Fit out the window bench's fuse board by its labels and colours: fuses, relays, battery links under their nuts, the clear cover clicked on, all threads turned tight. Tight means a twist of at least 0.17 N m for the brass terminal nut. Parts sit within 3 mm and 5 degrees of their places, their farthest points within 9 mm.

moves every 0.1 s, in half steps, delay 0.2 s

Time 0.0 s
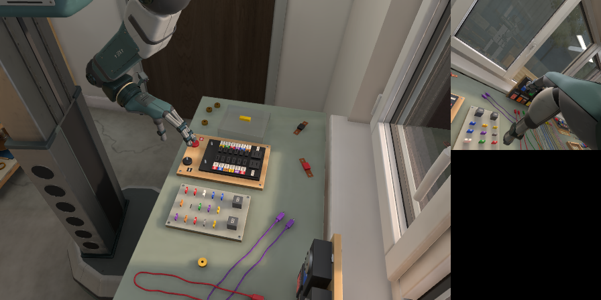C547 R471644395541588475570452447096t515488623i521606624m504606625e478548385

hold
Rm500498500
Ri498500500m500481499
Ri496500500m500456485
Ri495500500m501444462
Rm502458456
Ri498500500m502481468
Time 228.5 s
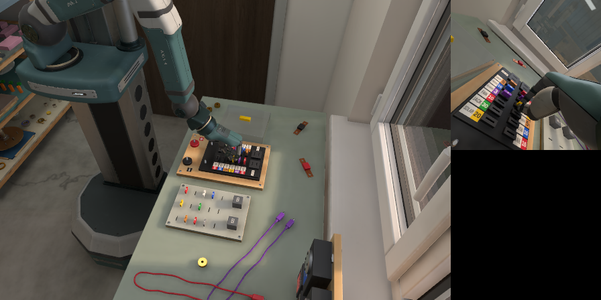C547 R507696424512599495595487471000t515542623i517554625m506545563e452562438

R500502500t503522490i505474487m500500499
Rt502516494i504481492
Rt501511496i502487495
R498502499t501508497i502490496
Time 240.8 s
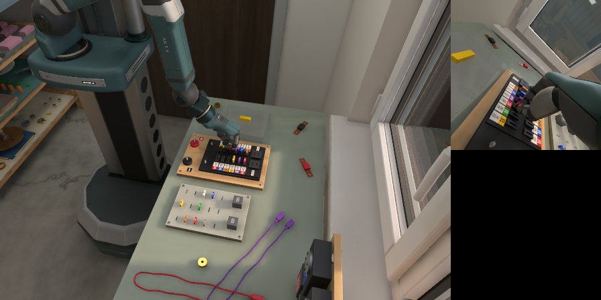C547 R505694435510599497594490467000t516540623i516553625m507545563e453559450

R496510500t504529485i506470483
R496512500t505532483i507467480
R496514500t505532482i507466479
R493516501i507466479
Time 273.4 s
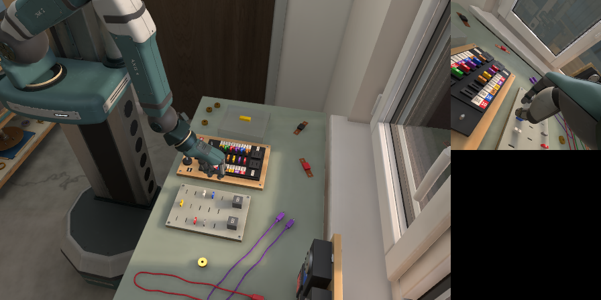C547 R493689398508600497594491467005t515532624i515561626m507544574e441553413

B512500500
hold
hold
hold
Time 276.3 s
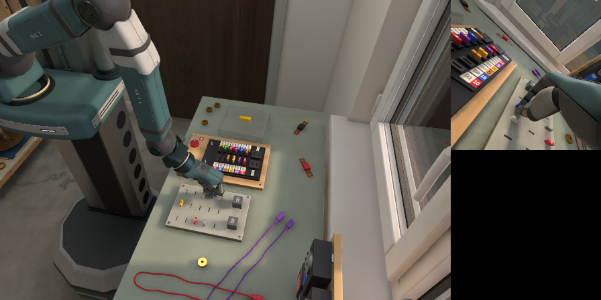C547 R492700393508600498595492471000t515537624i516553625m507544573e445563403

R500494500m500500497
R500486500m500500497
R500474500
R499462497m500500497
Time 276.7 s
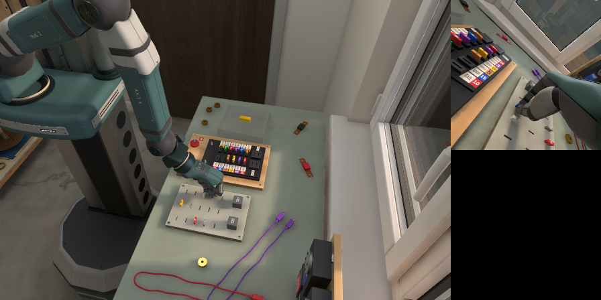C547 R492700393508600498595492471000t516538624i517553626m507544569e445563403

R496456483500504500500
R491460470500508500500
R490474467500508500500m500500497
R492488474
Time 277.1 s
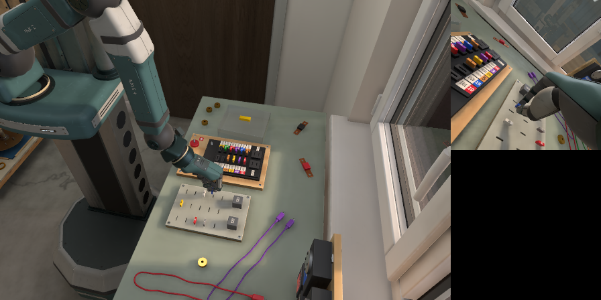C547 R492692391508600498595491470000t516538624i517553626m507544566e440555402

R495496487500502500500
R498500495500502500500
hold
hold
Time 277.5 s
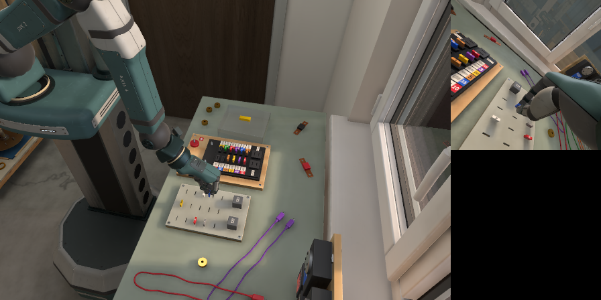C547 R490689387508600497594491467000t516538624i517553626m507544563e439553401

B499500500
B492500500
B478500500
B462500500
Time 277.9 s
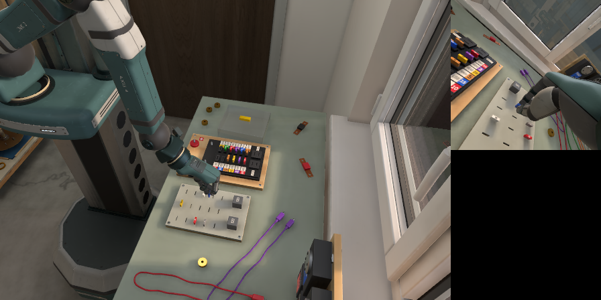C547 R490689386508600497594491466000t516538624i517553626m507544563e439553401

B450500500
B444500500
B444500499
B448500499
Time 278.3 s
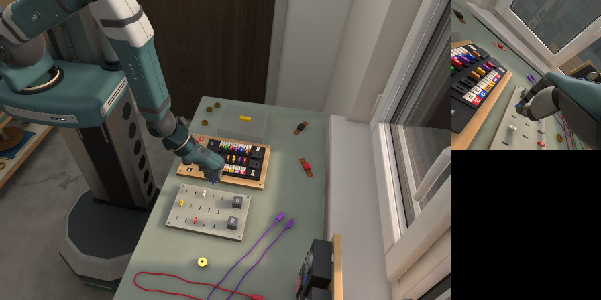C547 R493689400508600497594491466000t516538624i517553626m507544563e442553415

B457500500
B470500500
B486500500
hold
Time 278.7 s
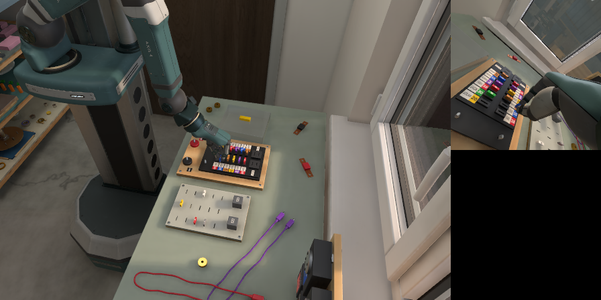C547 R498689422508600497594491466000t516538624i517553626m507544563e446553436

hold
hold
hold
Rt502509497m500501500
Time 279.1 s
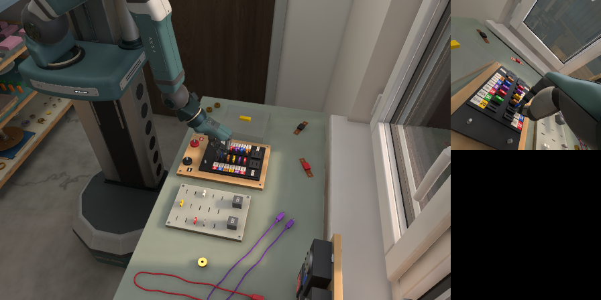C547 R499689425508600497594491466000t516538624i517553626m507544563e447553440

hold
hold
R501506503499500497500
R503514503497498497500
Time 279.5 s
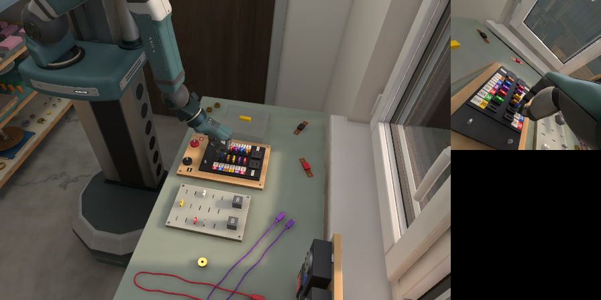C547 R499689425508600497594491466000t516538624i517553626m507545563e447553440

R503516503497498497500
R501514503
R499508502
R499502502501500498500
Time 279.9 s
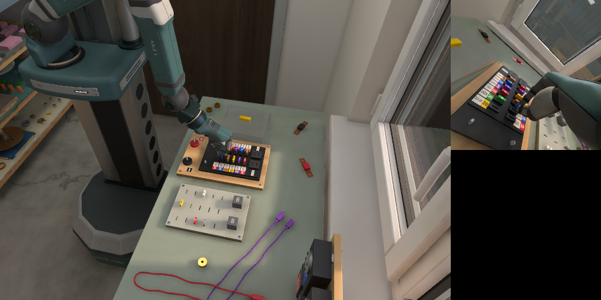C547 R499692426510599496594489467000t516538624i517553626m507545563e449556440

hold
R500500500500500500500
hold
R498504499
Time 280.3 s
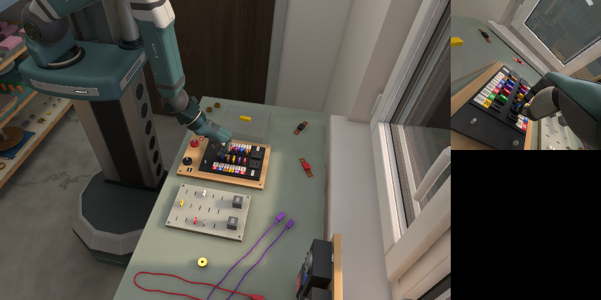C547 R499693426511599496594488467000t516538624i517553626m507545563e450557440

R496506500
hold
R498504499
hold
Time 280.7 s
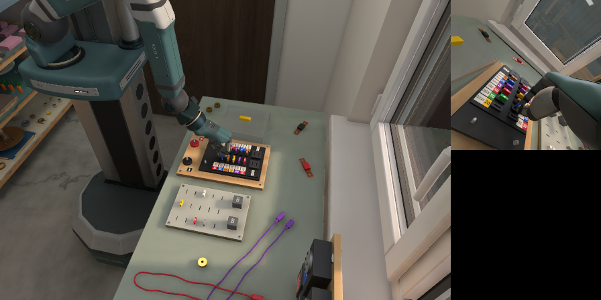C547 R499693426511599496594488467000t516538624i517553626m507545563e450557439

hold
R497506501t502511496i501489495
R497510501t503518493i503482492m500500501
Rt503521491i503478489
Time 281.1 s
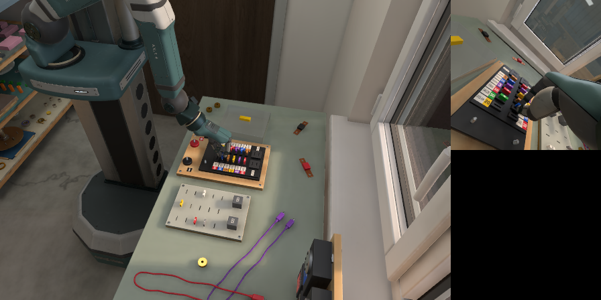C547 R499693426511599496594488467000t516538624i517553626m507545563e450558439

R497506501t503521491i504478490m499500500
Rm500500499
R497506501
Rt503524489i504474486
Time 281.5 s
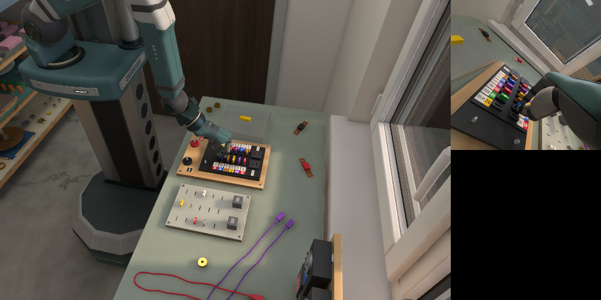C547 R499694426511599496594488467000t516539623i517553625m506545564e450558439

R496510500t505532483i507466479
R495512502t505533482i507465478
R493514501
R493516501t505533482
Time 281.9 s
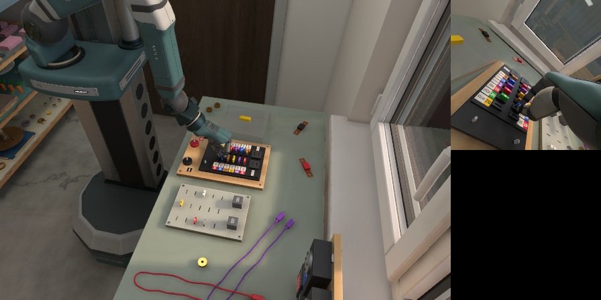C547 R499694426511599496594488467000t516540623i517553625m507545563e450558439

R493518501
R492520503
R490520502
R490522502
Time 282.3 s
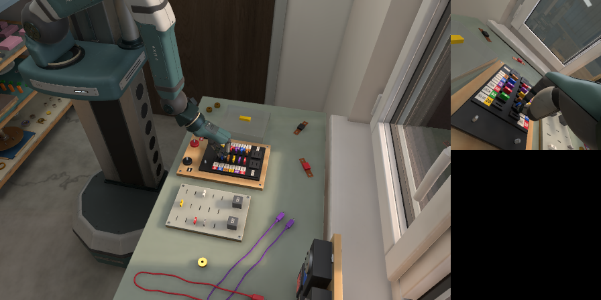C547 R499694426512599496594487467000t516540623i516553625m507545563e451559439

hold
hold
hold
R493520501t505535480i509461475
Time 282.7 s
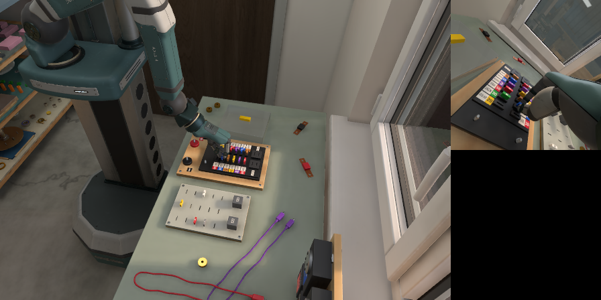C547 R499695426512599496594487467000t516541623i516554625m507545563e451559439

R493522501t505536479i509460474
hold
Ri509460473
hold
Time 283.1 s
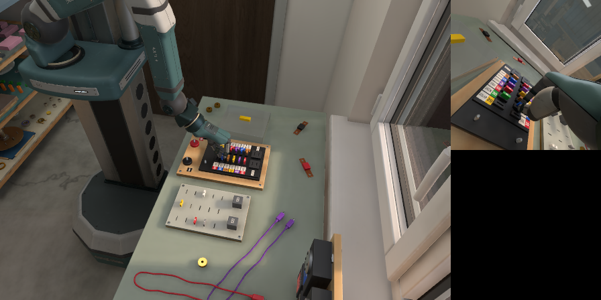C547 R499695426512599496594487467000t515542622i516554626m507545563e451559439

R491520500
Rt507533480i510457471
R491520500t507533480i510456470
R490522502
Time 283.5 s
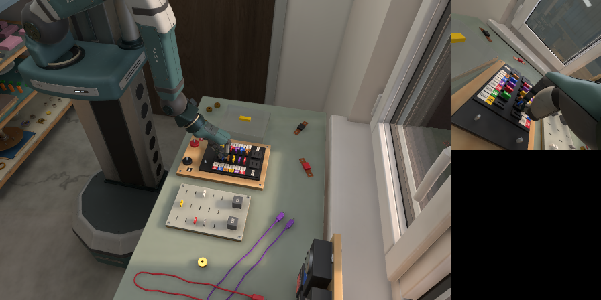C547 R499695426512599496594487467000t514545621i516556626m507545563e451560439

hold
hold
hold
R496514500t507528483i510455472
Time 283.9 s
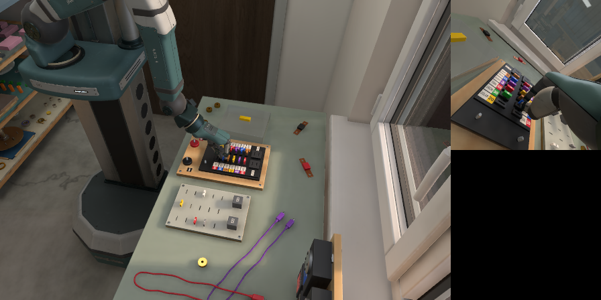C547 R498696427512599496593487467000t514548620i516559627m507545563e451560439

R498510499t506525485i509458475
R500506500t505522488i508460478
R501502498t505521489i508462480
Rt505520490i507464481
Rt505520490i507465482
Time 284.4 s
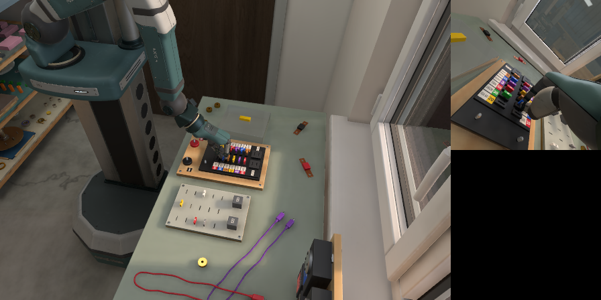C547 R498695427512599496594488467000t514547620i516558627m507545563e451560439

Rt504520490i506466483
Ri506467484
R500504500t504517492i506470486
R500502500t503513494i504474488
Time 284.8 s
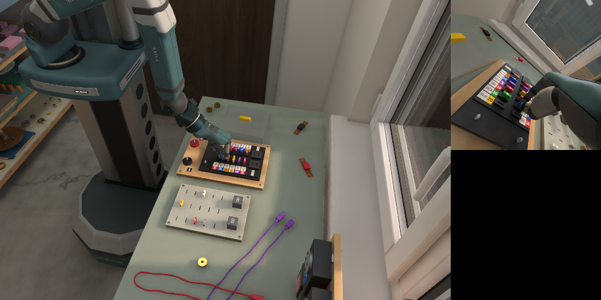C547 R498695426511599496594488467000t514546621i516558627m507545563e451559439

R500498500t503511495i504477490
Rt503509496i504479492
Rt503509497i503481493
Rt502508497i501483493
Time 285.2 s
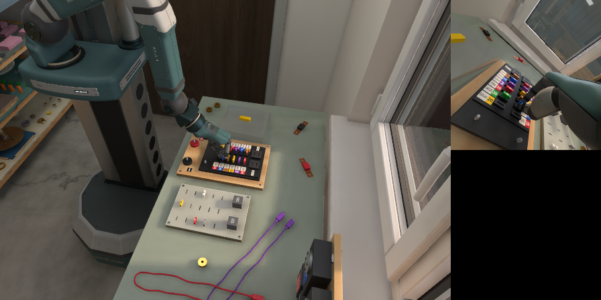C547 R499695426511599496594488467000t514544622i516557626m507545563e451559439

Ri497484494
Rt502506498i501487495
R500500500t503504499i502490497
R503500499t502503499i501491497
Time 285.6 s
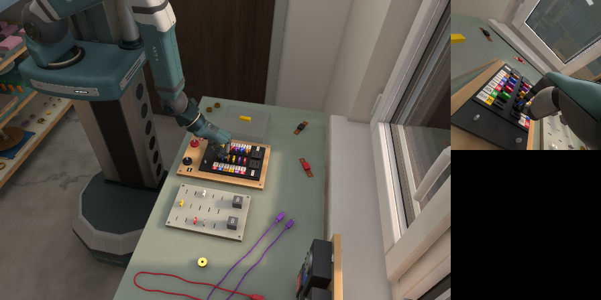C547 R499695426511599496594488467000t514543622i516556626m507545563e451559439

Rt502502500i501493498m500500501
Rt502501500i501494498m500500502
Rm500499503
Rt501501500m500499503
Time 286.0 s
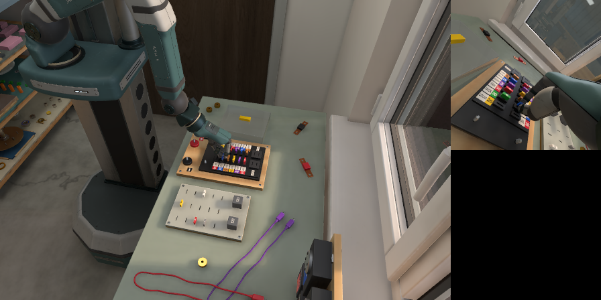C547 R499695426511599496594489467000t514541623i516556626m507545563e451559439

Ri500496499
Rt500501500i500499500m500501499
Rt500500499i500502500m500501498
Rt500498500i500503500
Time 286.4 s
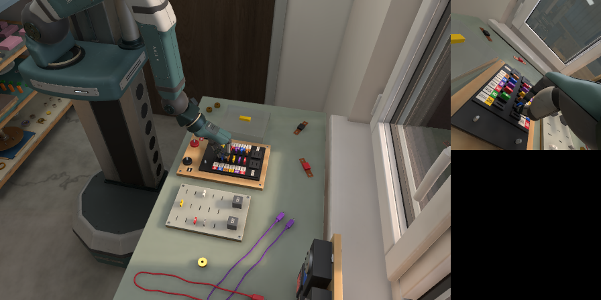C547 R499695426511599496594489467000t515539624i517555626m507544566e451559439

R501500498
Rt500499500
hold
Ri499503501
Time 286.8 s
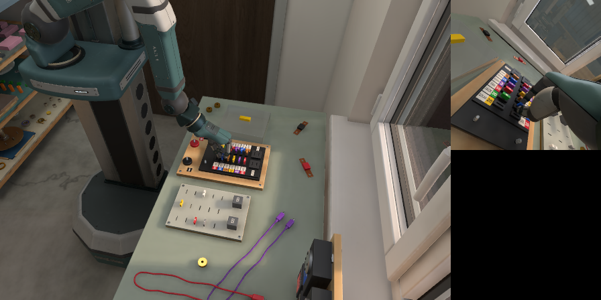C547 R499695426511599496594489467000t514537624i517556626m507545564e451559439

Ri499504501
hold
Ri499505501
hold
Ri500506501
hold
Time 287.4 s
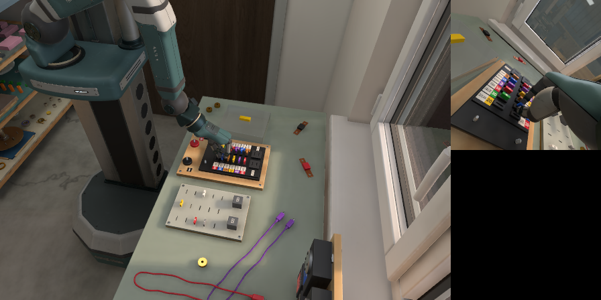C547 R499695426511599496594489467000t514537624i516556626m507545564e451559439

Rt500501500i500506501
R503496499t500502500i499507501
R503494499
R503492499
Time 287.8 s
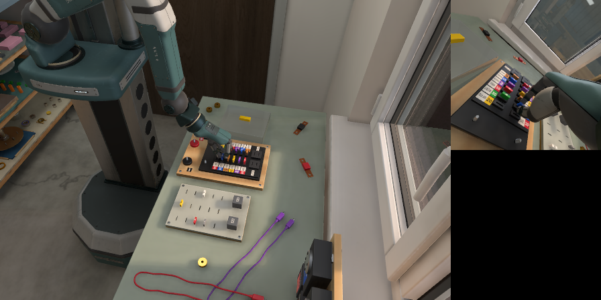C547 R499695426511599496594489467000t514537624i517557625m507545564e451559439

R502492501
R502492501
R500492500
R500488500
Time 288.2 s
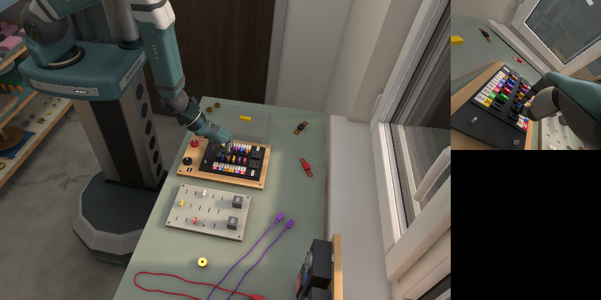C547 R499693426511599496594489467000t515539624i516560626m507545564e450558439

R500484500t500498500i500499500m500500502
R500482500i500496499m500497504
R498488499t501497501m500498505
R500494500i500497499m500500503
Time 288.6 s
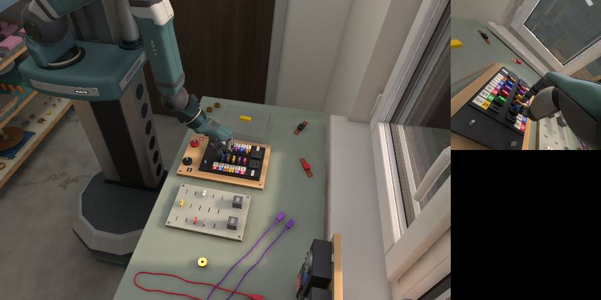C547 R499691426511599496594489467000t515539624i516563626m507545565e449555440

Ri500498500m500500502
Rm500500502
hold
Rm500500502
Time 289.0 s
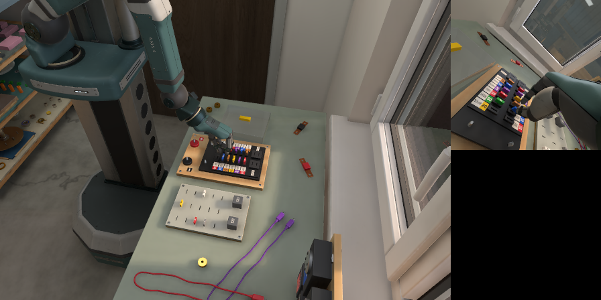C547 R499689426511599496594489467001t515536624i516559626m507543569e448554440

Rm499500502
Rm499500502
Rm500500502
hold
Rt508504500i499510501m500500504
Rt533517493i499536500m499507527
Rt547534480i503563488m496546551
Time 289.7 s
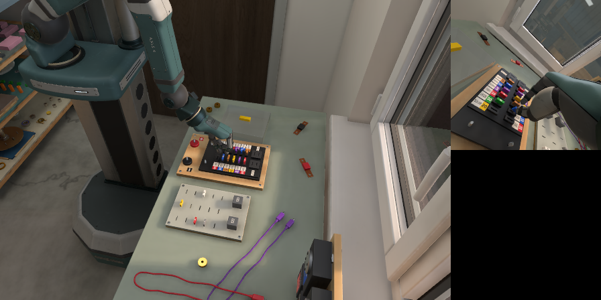C547 R499689426511599496594489467000t516536625i516559626m506543573e448554440

Rt540547464i506567476m499591537
Rt511552457i506552471m500596505
Rt496538467i505526480m499567478
Rt495518483i506507494m500523485
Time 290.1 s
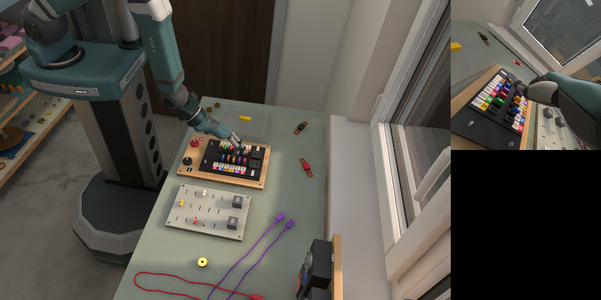C547 R499689426511599496594489467027t567574600i520626612m505606627e448554440

Rt496506495i503495505m499502497
Rt500500501i501474514m500483510
Rt502497503i498454510m500461512
Rt504495503i498451500m500449505
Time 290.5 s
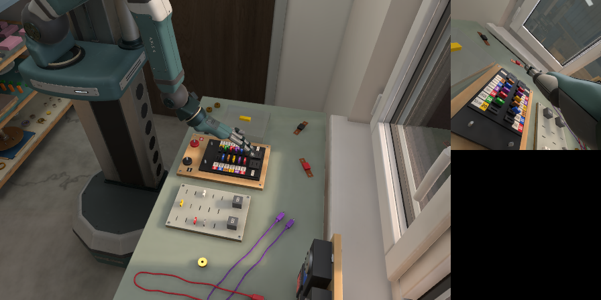C547 R499689426511599496594489467025t561601575i526637604m504646609e448554440

Ri498466492m500455494
hold
Rt501498501
hold
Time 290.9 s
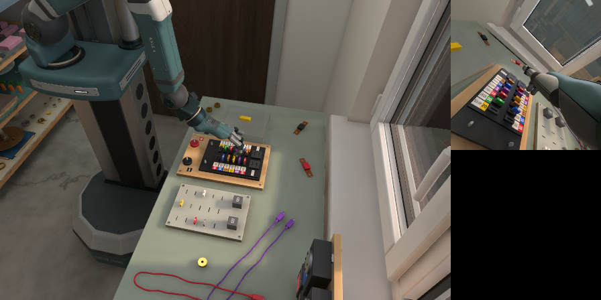C547 R499689426511599496594489467000t564597579i523583607m505589614e448554440

Ri500490495m500489494
R500500500499500497500i500487492m500485492
R500502500497500492500i500488492m500486492
R501504503495500487500i500489491m500488491
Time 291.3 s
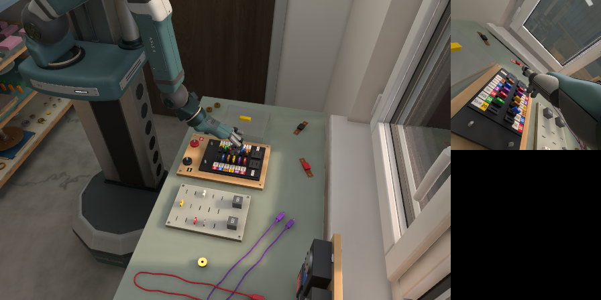C547 R499689426511599496594488467000t564595579i523573601m505575607e448554440

R503506503494500484500i500490491m500489490
R503506503495500482500i500491490m500491489
R502504501495500482500i500493490m500492489
R502504501494500484500i500494490m500494489
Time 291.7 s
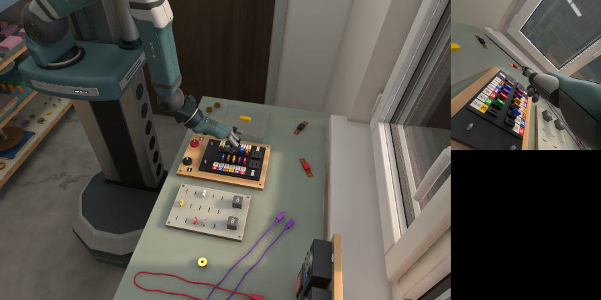C547 R500690426521598493592478468000t564595579i523561591m505562596e449557440

R503506503494498484500i499494490m501493488
R503506503495498482500i500494489m500493488
R504504502495500482500i500495489m500494488
R504504502495500482500i500500499m500500499
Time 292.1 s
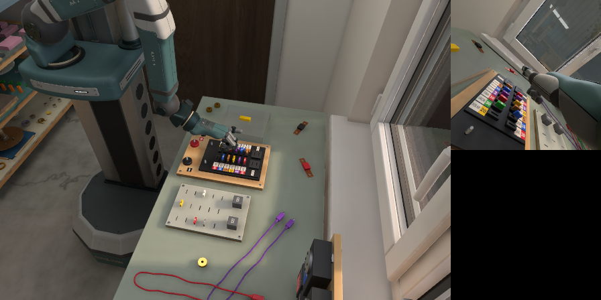C547 R501691427532594489589466470000t564595579i522553578m505554581e452562439

R503504503495500482500t499501500i500500499m500500499
R503504503495498482500t497502500i500500498m500500498
R503506503494498484500t496502500
R501506503494500484500t495502499i500500495m500500495
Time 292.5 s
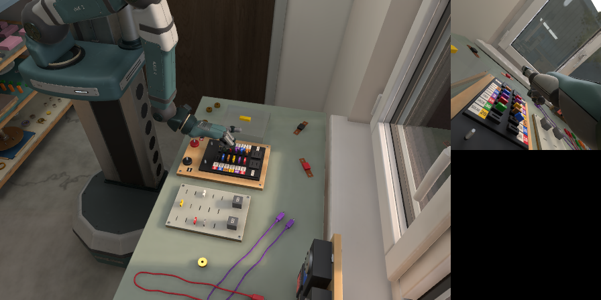C547 R502691427544588485584453472000t564596579i522551572m505551576e456569439

R501504503495500482500t496502499i500500495m500500494
R501504503496500485500t496502499i500500495m500500494
R501504503495500487500t496502499i501501494m500500493
R502506501i501501495m500501494
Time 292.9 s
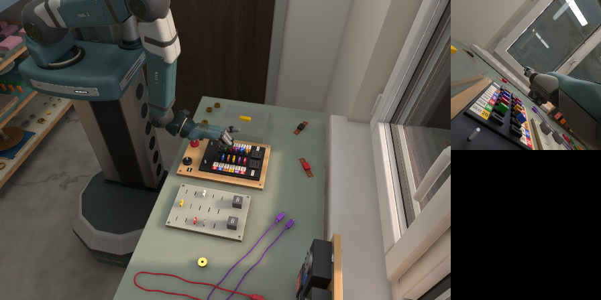C547 R503692427555582482578442474000t559598579i522550566m505550569e458576438

R502508501499500497500i501501495m500501494
R500516500t498500500i500501495m500501494
R500522500i500502495m500502494
R500522500t499500500i500502495m500502494
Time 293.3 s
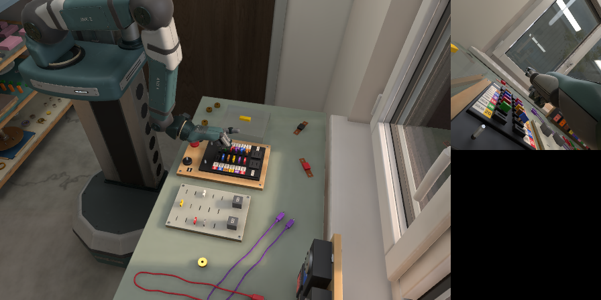C547 R504694428558579481575438476000t555600578i523550561m505550563e460581438

R497520501i500502495m500502494
R500512500m500502494
R500504500m500503494
Rm500503495
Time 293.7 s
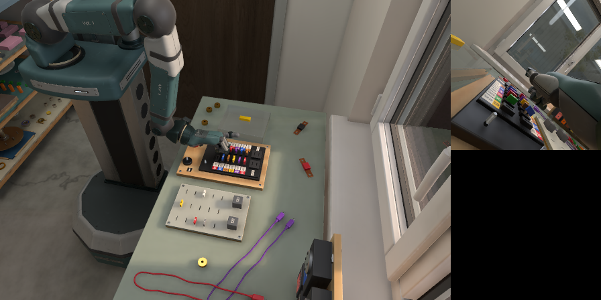C547 R504698428558579481575439476000t554600578i523548557m505547558e461586438

hold
Rm500504497
R500504500
R503510499
